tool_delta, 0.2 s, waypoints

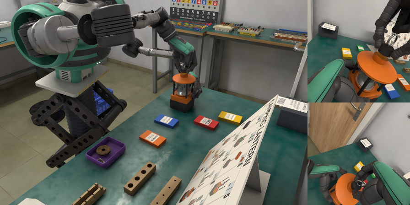R 118 380 894, 0 100 1, 97 0 -24, 18, tips 14 31 124, 23 65 125, 6 63 125, -9 41 57, -21 41 52. L 127 501 907, -42 55 -72, -86 0 51, 70, tips 15 -5 125, 24 -90 127, 6 -91 125, -10 -43 56, -22 -42 51. Base. Camera 561, 0 52 86, 100 1 0

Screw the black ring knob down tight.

R501501499500500556485t504526491i498487496m499487495r500500499l500501499 L500500500500500500485t501475498i499512500m500512499r500501500l501501501 B500500500
